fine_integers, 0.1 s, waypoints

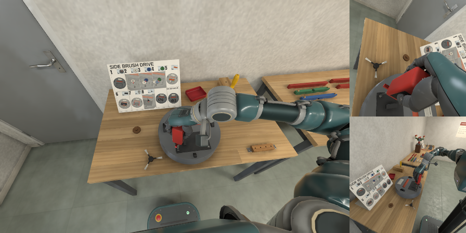R 370 -63 1041, 0 0 -100, 49 87 0, 36, tips 15 21 124, 21 72 126, 4 73 126, -12 70 122, -28 68 110. Base. Camera 126 -15 1492, 58 -8 -81, -14 -99 0
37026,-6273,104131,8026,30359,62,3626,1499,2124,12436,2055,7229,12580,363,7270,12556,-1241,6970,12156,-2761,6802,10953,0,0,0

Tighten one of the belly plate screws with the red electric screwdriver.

37152,-6400,104086,8031,30353,57,2204,1571,5003,11545,2005,5472,12154,406,6557,12336,-1211,6620,12076,-2753,6788,10951,59,-38,1
